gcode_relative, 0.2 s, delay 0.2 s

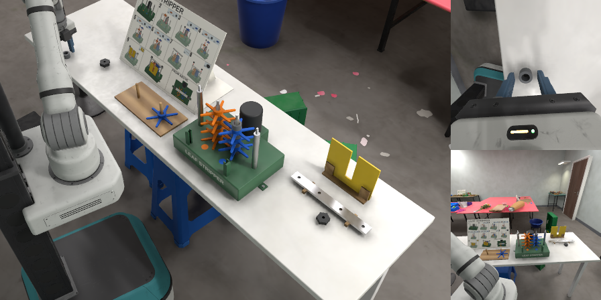R 204 571 21, 0 0 -100, 94 35 0, 46. Base. Camera -46 -1087 1252, 33 57 -75, 87 -49 1

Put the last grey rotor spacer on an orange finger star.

G91 G1 X-0.3 Y-0.3 Z-0.2 A0.0 B0.0 C0.0 S17.4
